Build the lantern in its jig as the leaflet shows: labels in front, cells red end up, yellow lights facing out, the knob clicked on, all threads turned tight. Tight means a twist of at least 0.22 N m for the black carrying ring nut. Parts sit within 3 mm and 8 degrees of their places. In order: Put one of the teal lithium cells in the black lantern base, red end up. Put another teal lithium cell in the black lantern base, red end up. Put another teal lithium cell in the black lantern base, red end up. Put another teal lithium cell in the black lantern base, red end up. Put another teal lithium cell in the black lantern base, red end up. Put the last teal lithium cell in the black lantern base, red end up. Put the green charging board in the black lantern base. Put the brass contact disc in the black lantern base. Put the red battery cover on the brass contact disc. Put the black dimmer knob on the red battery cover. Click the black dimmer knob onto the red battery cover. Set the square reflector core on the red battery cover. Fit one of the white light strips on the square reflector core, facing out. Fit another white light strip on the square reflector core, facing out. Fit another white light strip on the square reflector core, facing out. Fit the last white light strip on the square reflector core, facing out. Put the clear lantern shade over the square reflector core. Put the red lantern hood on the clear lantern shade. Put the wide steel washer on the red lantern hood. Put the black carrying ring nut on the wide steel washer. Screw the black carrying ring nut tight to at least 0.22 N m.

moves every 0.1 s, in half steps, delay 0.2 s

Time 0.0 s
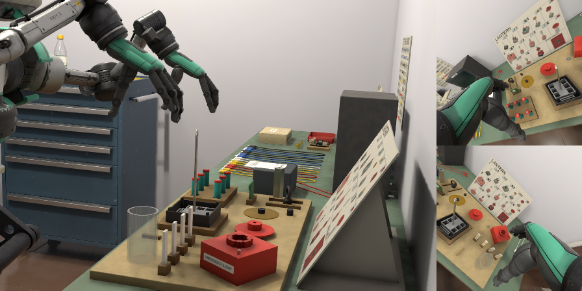C511 R468538506501600500600499494096t515488623i521606624m504606625r487607622l472604602e409522436 L482544595500600500400500505096t515512623i521394624m504394625r488393622l472396602e419538659

hold
R498490500e507510505 L498490500e501504494
R496474501500500498500e514520514 L498474500500500498500e504504483
R498458500e516522524 L498458498e505500475
R498458500e514518528 L498456498e502494471
R500468500e510520531 L500468500e500496472
R502490500500500502500e512532529 Le503510475
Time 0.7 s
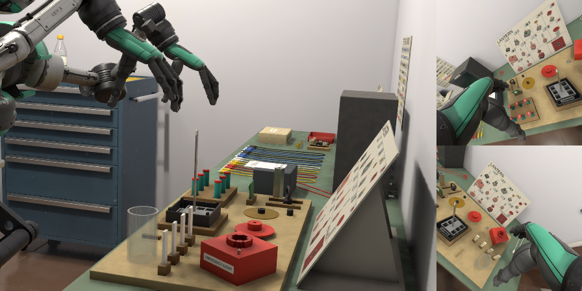C511 R468531506502600500600498494096t515488623i521606624m504606625r487607622l472604602e411524439 L482538595501600500400501505096t515512623i521394624m504394625r488393622l472396602e419538657

Re511528519 L502502500500500502500e504516483
hold
R502498500
hold
hold
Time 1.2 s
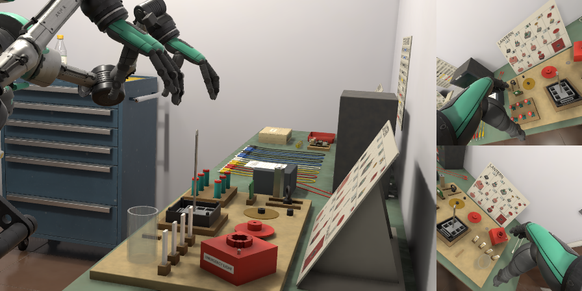C511 R469530506501600500600499494096t515488623i521606624m504606625r487607622l472604602e413530444 L482536595500600500400500505096t515512623i521394624m504394625r488393622l472396602e420540652

B501503499
L500500500 B505511494
B511524487
L505502507500500500500 B517537480
L506504511 B521548476
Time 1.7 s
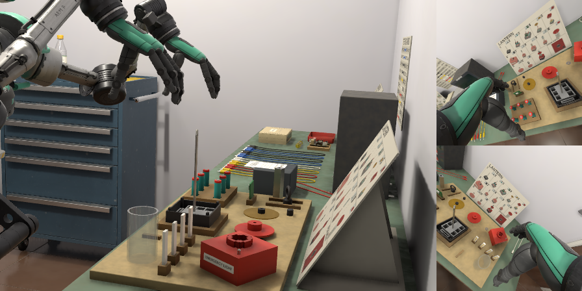C511 R469529507501600500600499493096t515488623i521606624m504606625r487607622l472604602e413530445 L483535595500600500400500506096t515512623i521394624m504394625r488393622l472396602e421540653

B525555472
B527558469
B527558469
B524554471
B521547475
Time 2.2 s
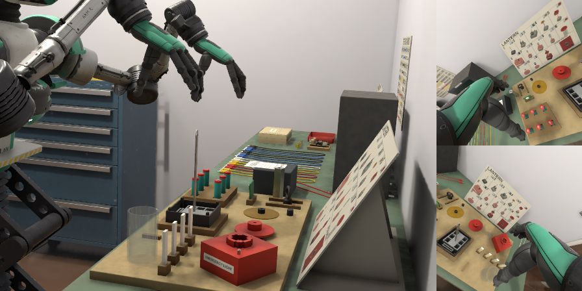C511 R478529522501600500599499484096t515488623i521606624m504606625r487607622l472604602e417530463 L501536608500600500401500515096t515512623i521394624m504394625r488393622l472396602e442540669

B516536481
B510523488
hold
hold
hold
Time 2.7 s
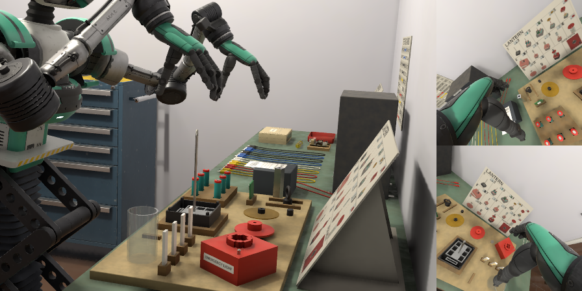C511 R486529532500600499597499477096t515488623i521606624m504606625r487607622l472604602e420530478 L515536616500600500402500522096t515512623i521394624m504394625r488393622l472396602e462540682

hold
hold
hold
hold
hold
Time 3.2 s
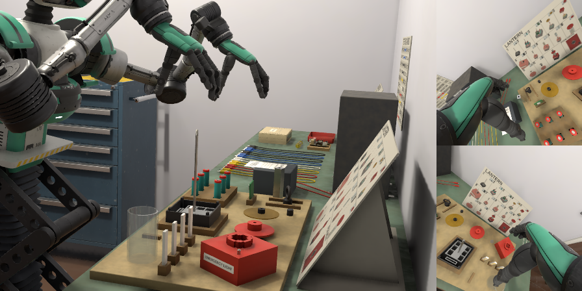C511 R486529531501600500597499477096t515488623i521606624m504606625r487607622l472604602e420530479 L514536616500600500402500522096t515512623i521394624m504394625r488393622l472396602e462540682

hold
Ri499500500m500490500r500497501
Ri497500500m500466493r500476499l501488505
Ri495500500m501445471r501442481l504457504
Ri495500500m502452457r502441455l507438480
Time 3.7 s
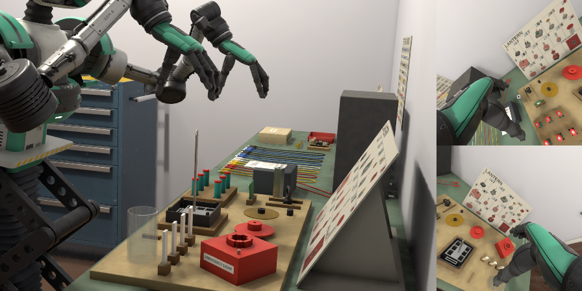C511 R485529531501600500597499477096t515488623i520606624m504599625r487604622l472604602e420530479 L514536615500600500402500522096t515512623i521394624m504394625r488393622l472396602e462540682

Rm502474462r503464450l505451456
Rm501493481r501490469l503479458
Rm500498493r501499490l500499477
Rm500500495r500500498l501500495
Rr500500498l501500498
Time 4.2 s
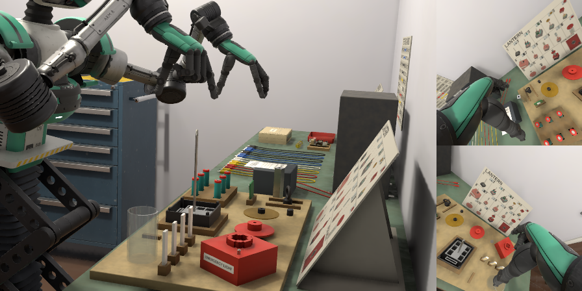C511 R485529531501600500597499477072t515488623i515605624m506544579r490540571l478538565e420530479 L514536615500600500402500522096t515512623i521394624m504394625r488393622l472396602e462540682

Rr500501496l500501498
Li499500500m500505500r500501500
Rr500500498l500500499 Li497500500m500529496r500518501l500506503
Rr500500499 Li496500500m501553477r501548490l503533506
Li496500500m502552460r502562461l507559489
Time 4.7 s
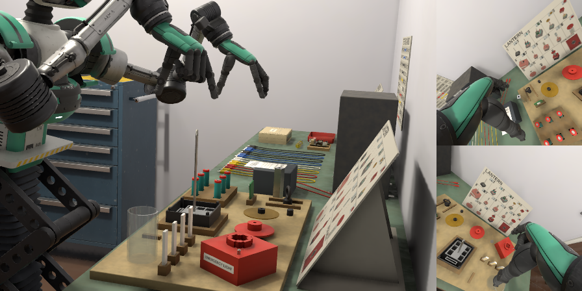C511 R485529531501600500597499477072t515488623i515605624m506544575r490541567l478539560e420530479 L514536615500600500402500522096t515512623i520394624m504398625r488394622l472396602e462540682

Li497500500m502530456r502543450l507556460
Lm501510472r501516459l502529455
Lm500501489l501505472
Lm500501497r500500494
Lr500500498l501500498
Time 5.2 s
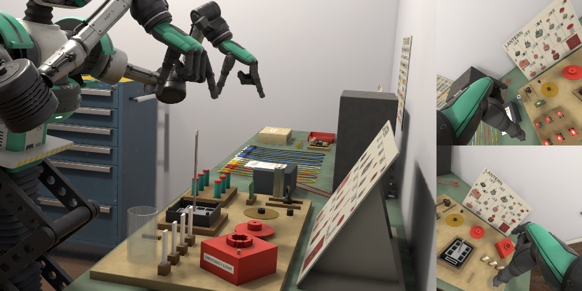C511 R485529531501600500597499477072t515488623i515605624m506544575r490540566l479539560e420530479 L514536615500600500402500522072t515512623i515395624m506456576r490460570l478462566e462540682

Lr501500498l501500498
hold
Lr500500499l500500498
R502504506t500504501i500491502 L498502507500506500500t500496501i500504501
R504516520502498499500t500509502i500485502e500496500 L498510528496520501500t500491501i500509501
R509532541504494499500t500511501i500484501e503498501 L500520557495540504500t500489501i500512501
R515548565506492498500t500513500i500489500e514510512 L499532589492558507500t500487500
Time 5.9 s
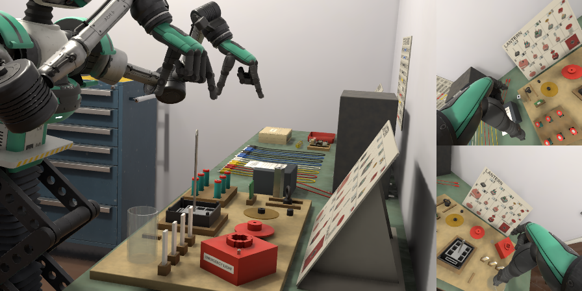C511 R485530531501600500597499477070t515489623i515603624m506544575r490540566l479539560e421530479 L514536616500600500403500523069t515511623i515397625m506457574r490460566l479461560e462540683

R520562580508492499500t500510500i500489500e528526527 L501538607490570508500t500488500i500503498
R523568585508492499500t500511500i500488500 L503540615490576508500t500488500i500506499e428504563
R525568584508490498500t500512500i500489500 L505540614490576509500t500487500i500510499e453504536
R525568584508490498500t500510500i500488500 L502542611491576511500t500488500i500512500e481504512
R523566583508490499500t500510500i500494500 L502540602493572511500t500490500i500512500
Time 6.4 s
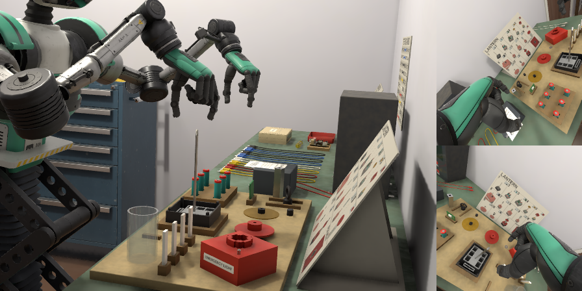C511 R490544549501600505599500484038t515508625i515578626m506544575r490540566l479539560e425533483 L514545639493600495430499572041t515491624i515413626m506457574r490460566l478462560e446541700

R523566585508492499500t500509500i500494500 L502532584494560508500t500491500i500512500
R523568585510490497500t500509500 L501522561497544505500t500502500i500501500
R523568585510490497500t500505499i501490498m500500499r500500499l500501499 L500510532t501489498i501513498m500500498r500500499l500499498
R523566583508490499500t500500499i500499500m500500499 L499504509503508501500t500499500i500503500m500499500r500500501l500499500
R523566585508492499500t500503499i500497499 Lt499497500i499503500r500500501
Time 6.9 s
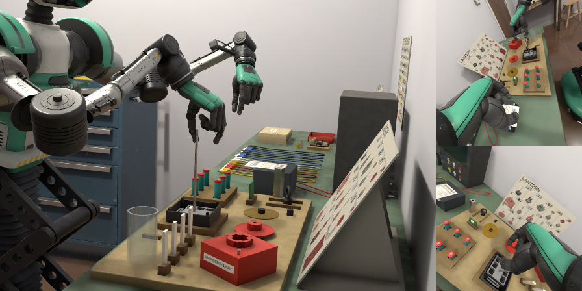C511 R496561570501599512600500493018t515523625i515568626m506544574r490540566l479539560e432542494 L514553660484599495474501597022t515479624i516428625m506457574r490460566l478461560e445542700

R525568584508492499500t501516496i501488496m500500498r500500498l500500499 Lt500492498i500508498m500499500r500500499l501500500
R525570582510492497500t502526492i503477491m500500497r500500497l501500497 Lt500501500i500499500m500500501r500500499l501500500
R521568573508492498500t499497501i499506501m500500501r500500501l500500501 Lt500496499i500504499m500501500
R513560548506494498500 Lt499504501i499495501m500500501r500500501
R505546522t499487504l500500502 Lt500502501
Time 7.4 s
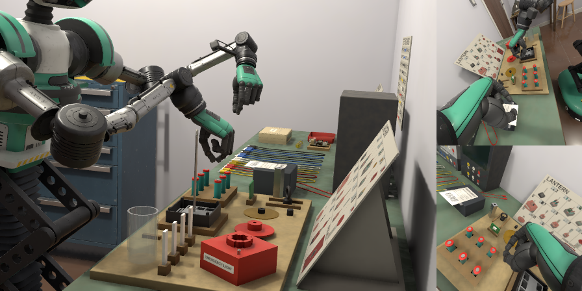C511 R502578592500598519600500500000t516540620i517551620m506544571r490540564l479540557e437551508 L514553660483599496475500597011t515472623i516436624m506456574r490460565l479461559e445542700

R501526504
R500510500i500502501
hold
hold
hold
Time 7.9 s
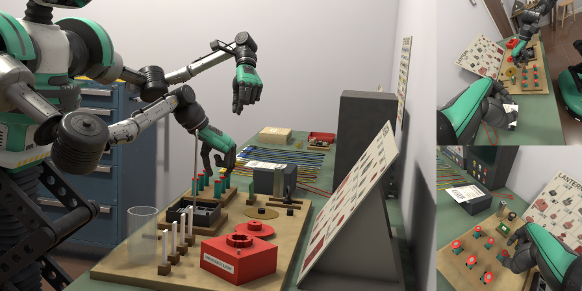C511 R503586596500598520600499502015t515526624i515568625m506544574r490540566l479539560e436555513 L513553660483599496475500597015t515474624i515433625m506456575r490460566l479461560e445542700

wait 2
R499512498
R499526496
R499532496
R499528498
R499516498
hold
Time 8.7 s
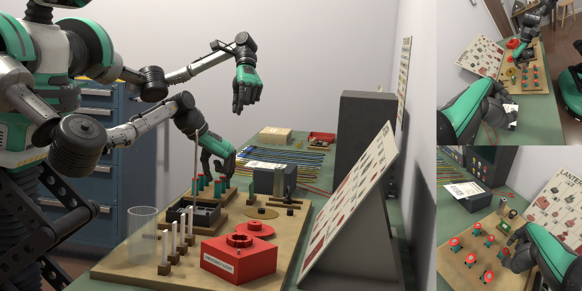C511 R503590596500598520600499502015t515526624i515568626m506544574r490540566l479539560e435557512 L513553660483599496475500597015t515474624i515433625m506456575r490460566l479461560e445542700

hold
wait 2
Rt500503500i500496500
Rt500506500i500494500
Ri500494500
Rt500505500i500494500
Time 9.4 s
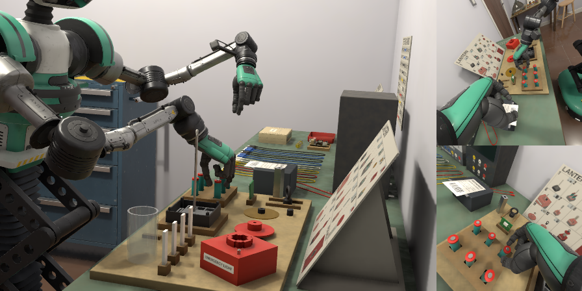C511 R503593596500598520600499502014t515526624i515567626m506544574r490540566l479539560e434557512 L513553660483599496475500597015t515474624i515433625m506456575r490460566l479461560e445542700

Rt500504500i501494500
Rt500501499i500497499
Rt500505498i501494497m500500499r500500499l500500499
Rt501510497i502490496m500500497r500500497l500500497
R500496500t501513496i502489496l501500497
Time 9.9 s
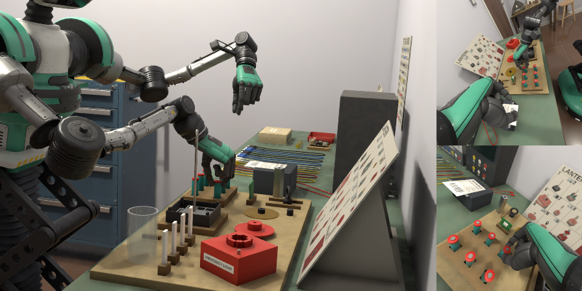C511 R503592596500598520600499502006t515531625i516561626m506544574r490540566l479539560e434557512 L513553660483599496475500597015t515474624i515433625m506456575r490460566l479461560e445542700

R498480501m500500497r500500497
R496460499i501490497m500500497r500500497l501501498
R484444490t501511497m500500497l500500498
R470436480m500500497r500500497l500500498
R452428469m500500497r500500497l500500498
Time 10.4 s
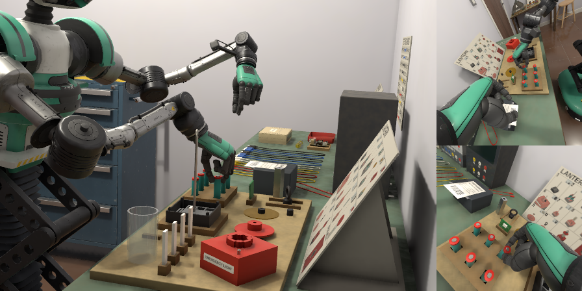C511 R503589596500598520600499502004t515532624i516560625m506544570r490540562l479540556e435556512 L514553660483599496475500597015t515474624i515433625m506456575r490460566l479461560e445542700

R435422462e490476455
R427420456m500500497r500501497l500501498e486474450
R428420454e486474452
R437420447e485474454
R449418439t502510497m500501498r499501499l500501499e483470453
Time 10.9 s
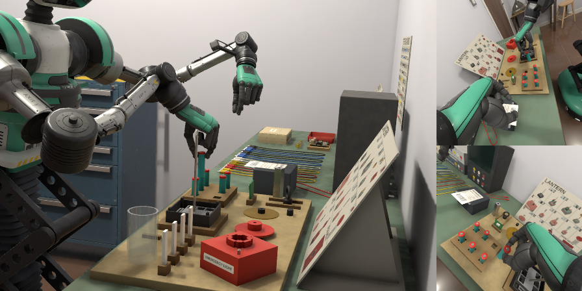C511 R491571588501598521600498502005t515533624i516560625m507544566r490540558l479540553e433552503 L514553660483599496475500597015t515474624i515433625m506456575r490460566l479461560e445542700

R468418426
R486422418
R506428410r500502499
R520434407
R528446405
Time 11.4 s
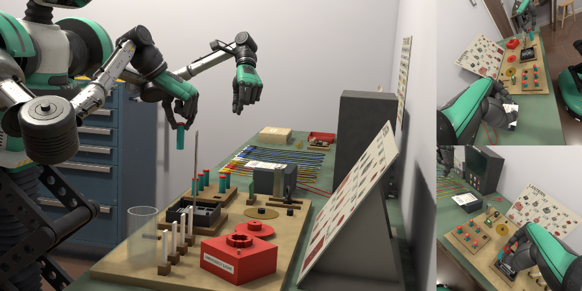C511 R480551572501598521600499502005t515532624i516560625m507545563r490542556l478542551e428545491 L513553660483599496475500597015t515474624i515433625m506456575r490460566l479461560e445542700

R530464410
R520512439
R509562470
R501592491
R499596498
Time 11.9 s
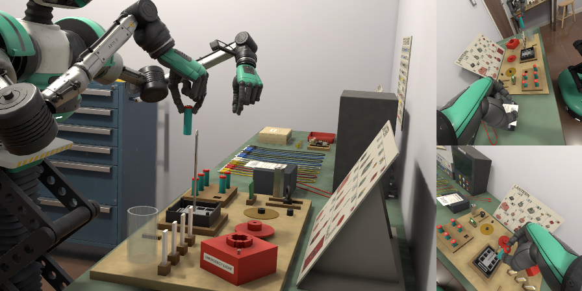C511 R486541551500598521600499502005t515532624i516560625m507545563r490543556l478542551e419540481 L513553660483599496475500597015t515474624i515433625m506456575r490460566l479461560e445542700

R500596500e461528491
R500596500e462524493
R500596500
R498592501
R498580501
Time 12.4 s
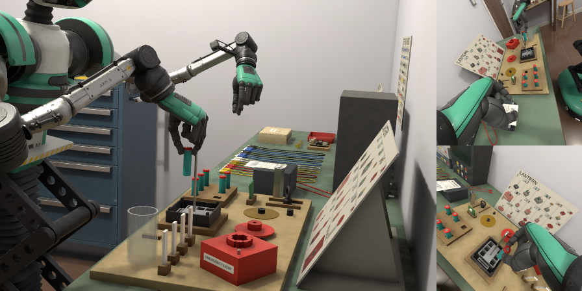C511 R486565550500598520600500502005t515532624i516560625m507545563r490543556l478542551e409548478 L513553660483599496475500597015t515474624i515433625m506456575r490460566l479461560e445542700

R497562499
R499534498
R500512500
hold
hold
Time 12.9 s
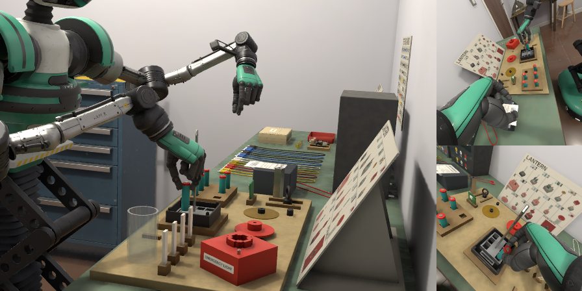C511 R486583549500598520600500502005t515532624i516560625m507545563r490543556l478542551e403553479 L514553660483599496475500597015t515474624i515433625m506456575r490460566l479461560e445542700

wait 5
R500498500
hold
hold
R497502499
R496504499502500499500
R496508499
R497512499
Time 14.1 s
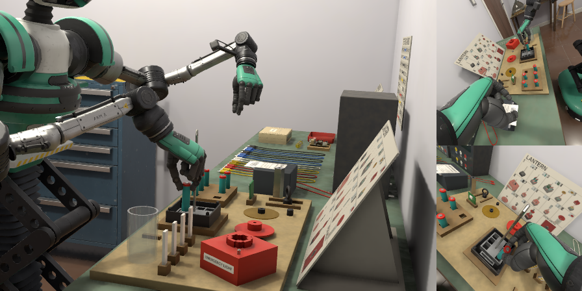C511 R486583550500598520600499502005t516532624i516560625m507545563r490543556l478542551e403553479 L513553660483599496475500597015t515474624i515433625m506456575r490460566l479461560e445541700

R500520500
R500526500
R500528500
R500526500
R500516500
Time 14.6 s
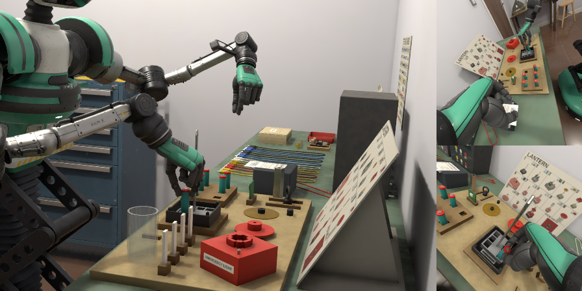C511 R486587549500598521600499502005t516532624i516560625m507545563r490543556l478542551e401555479 L513553660483599496475500597015t515474624i515433625m506456575r490460566l479461560e445541700

hold
hold
hold
Rt500505499i501494499
Rt499500500i500499500
R500496500t500499500i500501500
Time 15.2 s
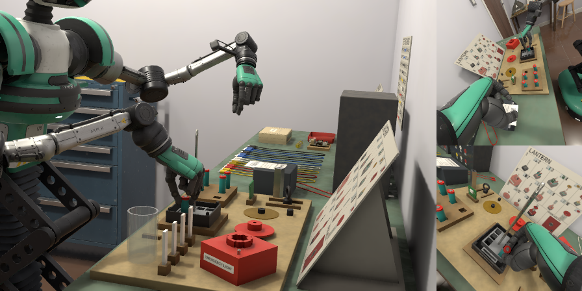C511 R486591549500598521600499502005t515532624i516560625m507545563r490543556l478542551e400556479 L513553660483599496475500597015t515474624i515433625m506456575r490460566l479461560e445541700

R500492500t501499500i500502500
R500470500t501498500
R500446500t500497500i499503500
R500422500t500495500i500505500m500498503r500498504l501498502
R498410501t500497500m500499504r500499503l500499503e527470493
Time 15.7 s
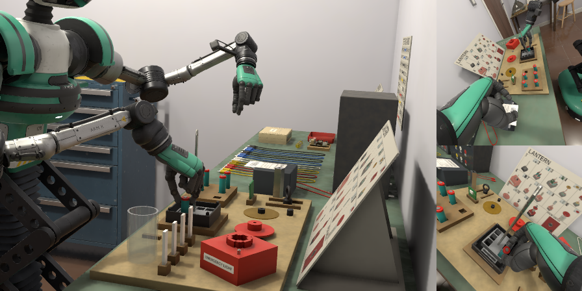C511 R486589549500598521600499502009t516530624i516562626m507545563r490543556l478542551e401555479 L513553660483599496475500597015t515474624i515433625m506456575r490460566l479461560e445542700

R500400500t500498500m500499507r500498507l500498506
R502400499r500500504
R501400502r500500504l500500503
R499402504m500500502r500500502l501500502
R500408521500496500500m500500502r500500502
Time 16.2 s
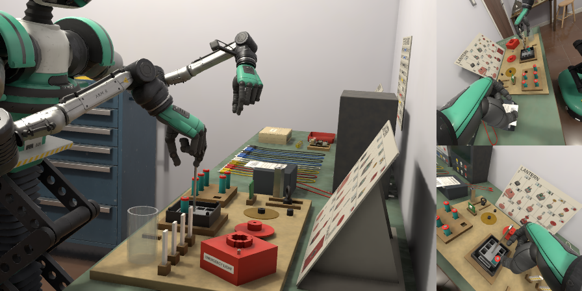C511 R486569549501598521600499502014t515526624i516567626m507543569r490541561l478540556e407548478 L513553660483599496475500597015t515474624i515433625m506456575r490460566l479461560e445542700

R503422543500494500500m500500502
R508452577498488501500m499500502r500499501l500500501
R510484602498484501500m499500502r500499501
R507518613500482500500
R506540609500484500500r500500501e548514558
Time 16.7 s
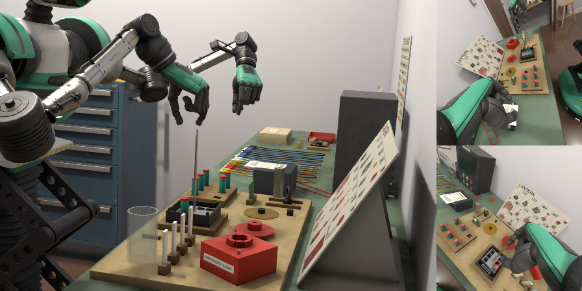C511 R486546558500598521600499506015t515526624i516568626m506543572r490541565l479539559e421543484 L513553660484599496475500597015t515474624i515433625m506456575r490460566l479461560e445542700

R506564595500486500500e530522547
R505582580500488500500
R504594572502490499500 L500498500
R503598568502490499500
R503598568501490497500
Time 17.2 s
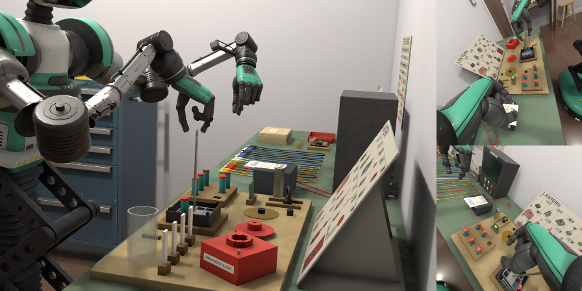C511 R488558583496598519598500520015t515526624i516568626m506543574r490541566l478539559e433547498 L513553660483599496475500597015t515474624i515433625m506456575r490460566l479461560e445542700

R503596562501490497500
R502584544
R500566521500496500500
R500538506
R500516500
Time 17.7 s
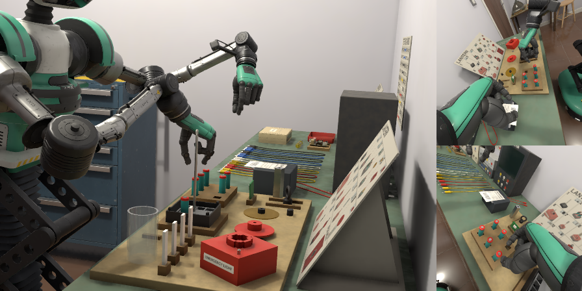C511 R489581599495598519596500528015t515526624i516568626m506543574r490541566l478539559e432557508 L514553660483599496475500597015t515474624i515433625m506456575r490460566l479461560e446542700

hold
hold
hold
hold
hold
R500512500
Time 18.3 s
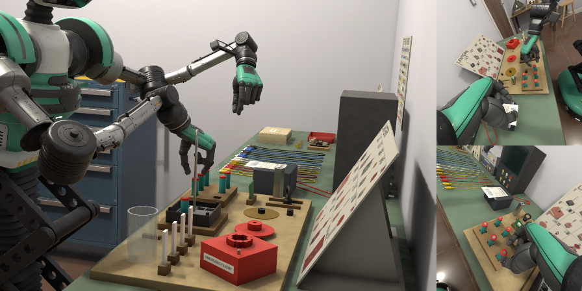C511 R489586599495598519596500528015t515526624i516568626m506543574r490541566l478539559e431559508 L514553660483599496475500597015t515474624i515433625m506456575r490460566l479461560e446542700

R500526500
R500534500e492506496
R500528500
R500516500
hold
hold
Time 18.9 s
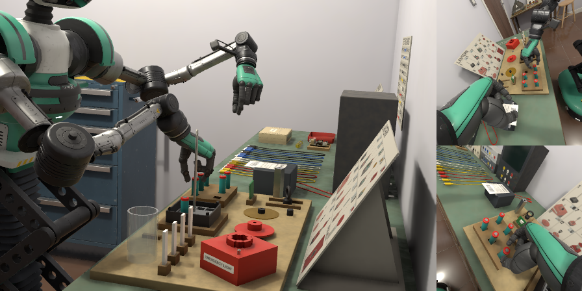C511 R489592599495598519596500528015t515526624i516568626m506543574r490541566l478539559e430560508 L514553660483599496475500597015t515474624i515433625m506456575r490460566l479461560e446542700

hold
Rt500505500i500493499
hold
Ri500494500
Rt500504500i500496500
Ri500498500
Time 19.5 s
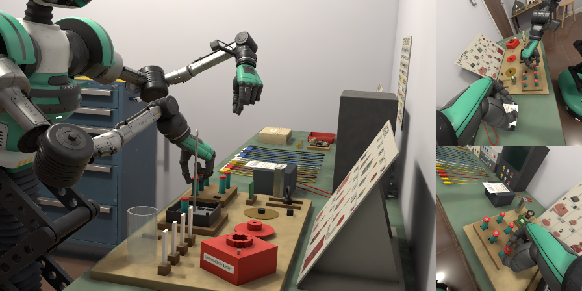C511 R489593600495598519596500528008t515530624i516562625m506543574r490541566l478539559e430560508 L514553660483599496475500597015t515474624i515433625m506456575r490460566l479461560e446542700

Rt500502499i500497499
Rt500506498i501492498m500500498r500500498l501500498
Rt501510497i502488496m501500497r500500497
R500490500i502489496l501500497
R500470500t501512497m500500497r500500497
R500450500i501490497m500500497r500500497l501500498
